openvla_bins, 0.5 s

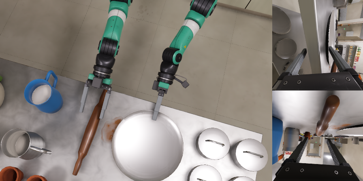R -162 80 927, -27 96 13, 96 28 -9, 67. L 77 99 1017, -26 96 13, -13 10 -99, 80. Base. Camera 1815, -1 -30 -95

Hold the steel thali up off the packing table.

128 128 128 128 128 128 214 127 128 129 128 128 128 255 128 128 128
